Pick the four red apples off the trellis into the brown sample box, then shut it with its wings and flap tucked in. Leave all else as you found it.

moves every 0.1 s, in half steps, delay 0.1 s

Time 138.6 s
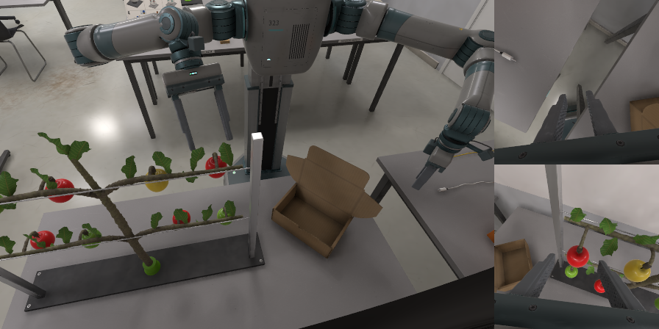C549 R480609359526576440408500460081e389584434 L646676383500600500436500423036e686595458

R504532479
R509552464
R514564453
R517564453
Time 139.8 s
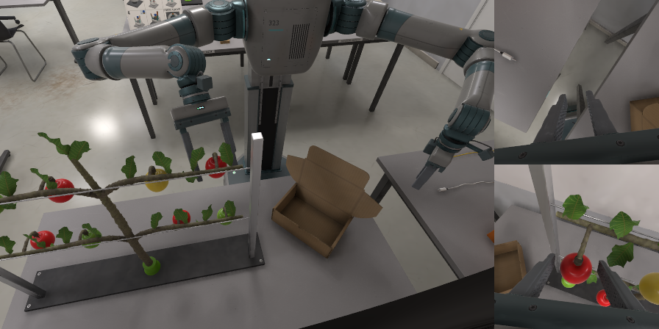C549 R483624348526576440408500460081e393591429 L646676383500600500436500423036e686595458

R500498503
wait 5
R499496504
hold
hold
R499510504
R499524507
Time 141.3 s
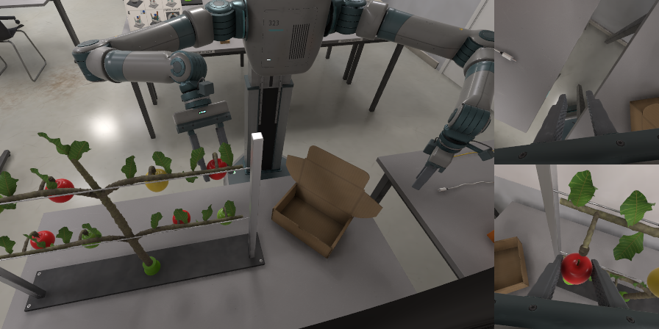C549 R484629352527576441409500459051e392593431 L646676383500600500436500423036e686595458

R570580568504480504500e520528478
R597596555507478504500e545544452
R615606539507478504500e566554433
R624610528506478503500e580560427
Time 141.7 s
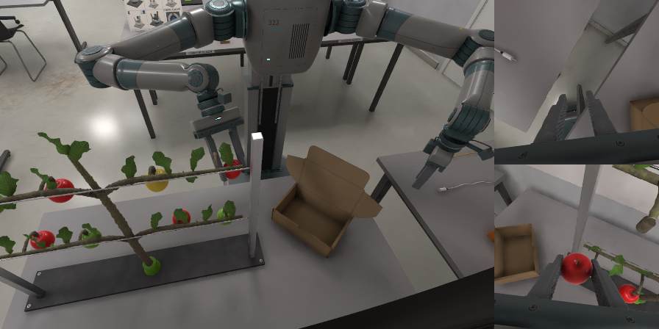C549 R495643361531578446414499449051e394597429 L646676383500600500436500423036e686595458

R627610525504480501500
R628608527504480501500
R627608528503482503500
R628608530503482503500e604574441
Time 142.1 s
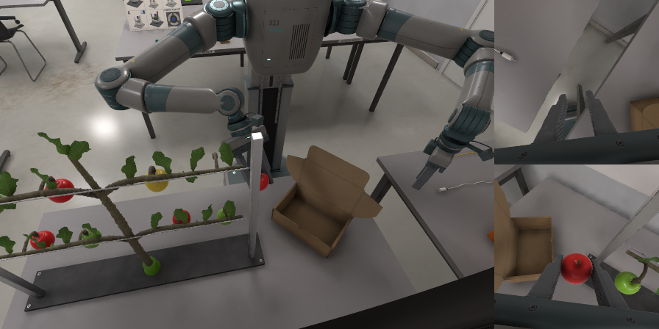C549 R516661365536580452420499440051e407607417 L646676383500600500436500423036e686595458

R624608531503482503500
R621606531503480503500
R609604530503480503500
R592598528503482503500e580560479
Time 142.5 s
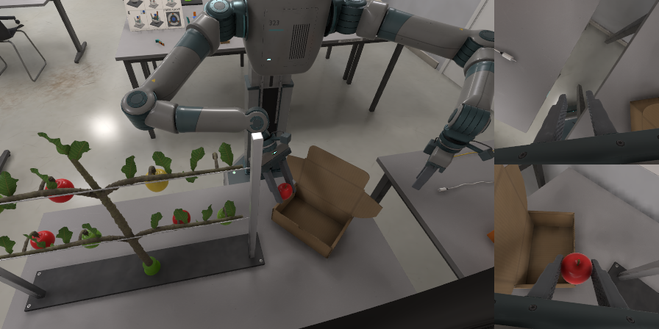C549 R536679369538582458427499432051e423619409 L646676383500600500436500423036e686595458

R569584523501482501500
R546570518501484501500
R526544510
hold
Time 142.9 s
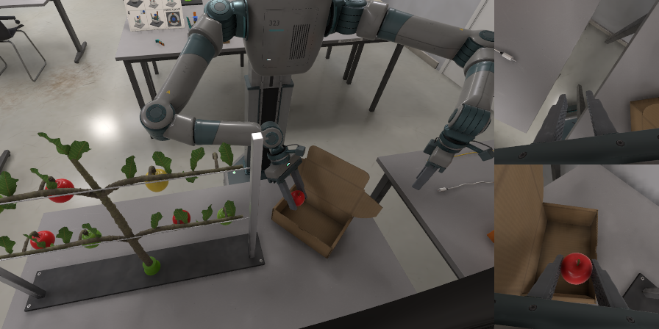C549 R547692373541583463434499425051e434628406 L646676383500600500436500423036e686595458

hold
R500500503
hold
hold
R499524501503498500500
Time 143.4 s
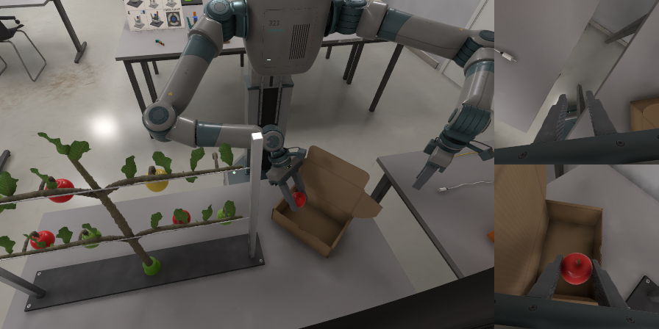C549 R548695373542583463435499424051e436630406 L646676383500600500436500423036e686595458

R499552499
R499582499e512538514
R499596501e512548519
R497594503e512546519
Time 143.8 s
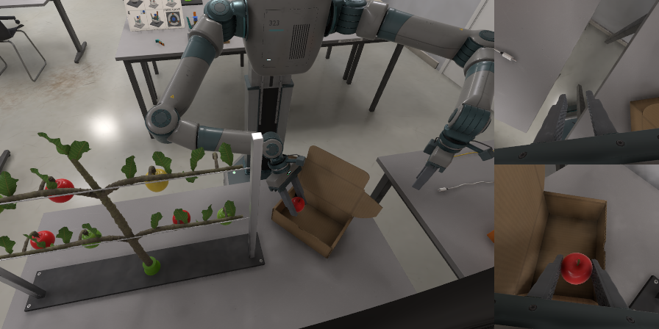C549 R548703373542584465436500423051e437633408 L646676383500600500436500423036e686595458

R497582503
R497562503
R497544503
R499526504
